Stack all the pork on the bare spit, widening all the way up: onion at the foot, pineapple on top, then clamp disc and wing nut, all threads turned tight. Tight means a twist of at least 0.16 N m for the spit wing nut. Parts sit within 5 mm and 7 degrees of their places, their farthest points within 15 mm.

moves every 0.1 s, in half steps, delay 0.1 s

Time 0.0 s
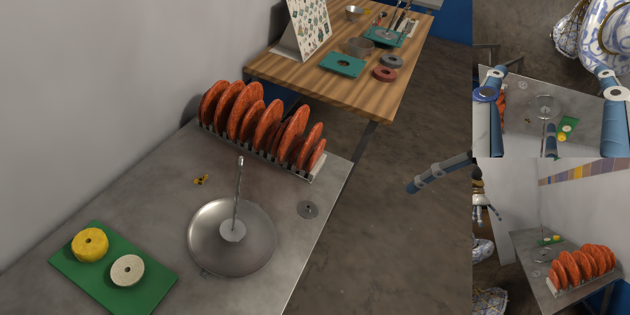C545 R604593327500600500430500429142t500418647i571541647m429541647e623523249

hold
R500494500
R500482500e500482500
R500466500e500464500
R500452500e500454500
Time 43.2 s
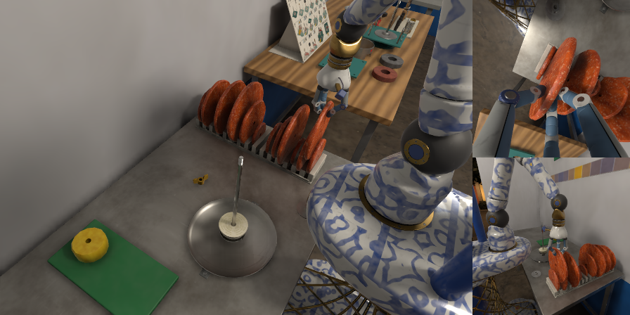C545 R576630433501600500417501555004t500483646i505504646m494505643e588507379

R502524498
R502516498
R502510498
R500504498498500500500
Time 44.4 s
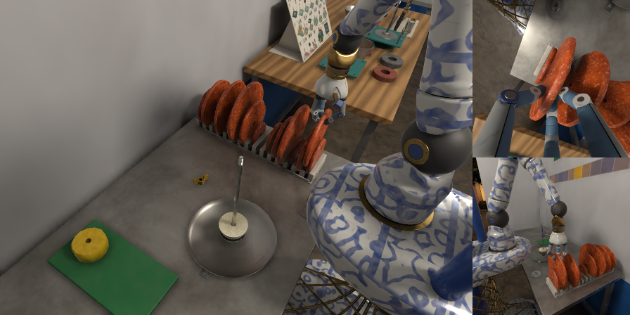C545 R577636433501600499417501555004t500483646i505504646m494505643e585509385

Rt500499500i502501500m499501500
Rt500499500m498501500
Rt500495500i506503500m494503501
Rt500487500i518509500m487506502
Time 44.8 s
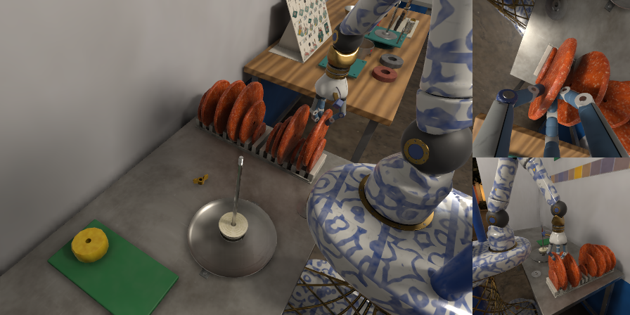C545 R577636433501600499417501555010t500480646i507506646m492506644e585509385

Ri518509500m486507502
Rt500494500i513506500
Rt500501500i505502500m494503501
Rt500504500m497501501
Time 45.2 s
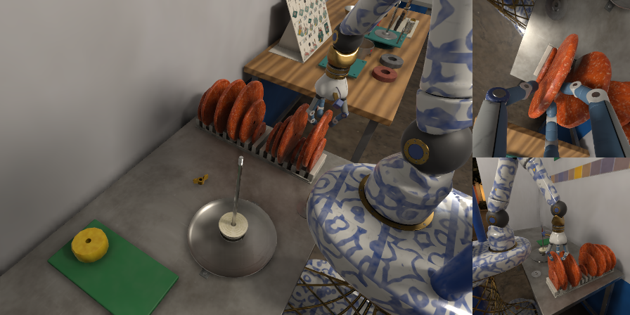C545 R577636433501600499417501555039t500468647i523514646m479513646e585509385

hold
hold
Rm499500500
hold
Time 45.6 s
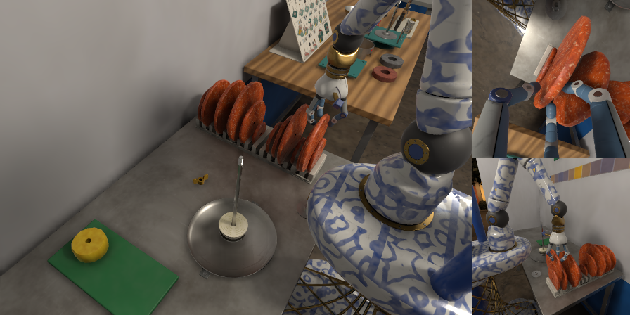C545 R577636433501600499417501555040t500472646i524514646m477514647e585509385

hold
hold
hold
hold
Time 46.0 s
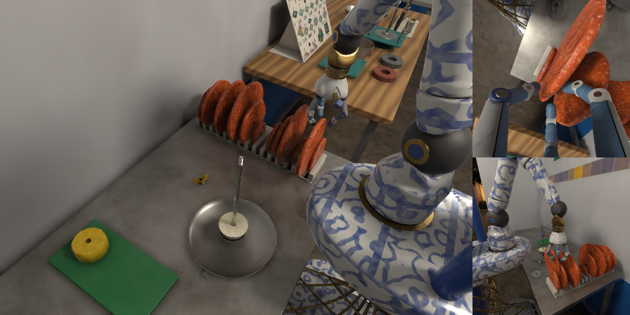C545 R577636433501600499417501555040t500472646i524514646m476514647e585509385

R500492500
R500484500
R500470500
R498456502t500502500i498499500m503499500
